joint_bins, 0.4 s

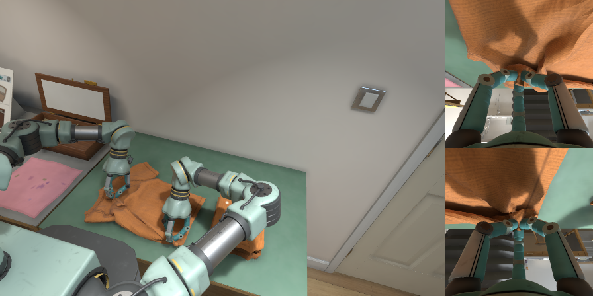R joints 93 35 -106 108 -98 102 -24, 360 -156 34, -46 0 -89, -44 -87 23, 2, tips 0 -9 144, 8 4 143, -8 4 144. L joints 89 23 -98 81 -107 119 -43, 454 116 41, -46 0 -89, 44 -87 -23, 3, tips 0 10 144, 8 -5 144, -8 -4 144. Torso joints 262. Base. Camera -70 -363 819, 76 13 -63, 25 -96 10

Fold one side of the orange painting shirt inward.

127 127 128 126 129 129 126 0 128 128 128 128 128 128 128 128 128 127 126 127 125 128 128 126 0 128 128 128 128 128 128 128 128 128 128 128 128 128
